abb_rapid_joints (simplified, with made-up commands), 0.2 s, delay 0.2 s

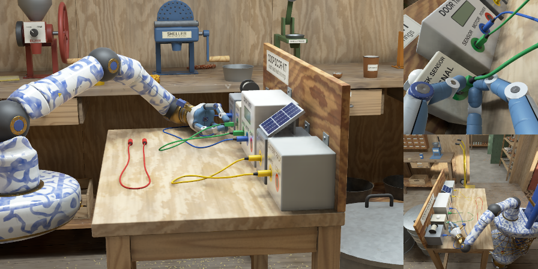R joints -40 65 0 64 -82 96 -59, 641 167 46, 51 -86 -3, -13 -4 -99, 7, tips 0 -15 146, 11 6 145, 0 7 141. Torso joints 406. Base. Camera 304 -1695 474, 14 96 -23, 99 -15 -1
MoveAbsJ [-40.2,64.7,-0.1,63.9,-82.4,96.2,-58.5], v10, fine, tool0;
g_MoveTo 6.9;
Set_thumb [0.0,-14.9,146.4];
Set_index [11.4,5.7,145.1];
Set_middle [0.3,6.7,141.0];
Set_torso [405.9];
Set_base [0.0,0.0,0.0];

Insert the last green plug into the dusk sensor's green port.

MoveAbsJ [-39.5,67.1,-0.7,59.5,-83.6,95.0,-60.9], v100, fine, tool0;
g_MoveTo 24.3;
Set_thumb [0.0,13.9,127.4];
Set_index [-20.6,-12.1,118.0];
Set_middle [19.8,-11.3,120.5];
Set_base [-0.2,0.0,0.0];
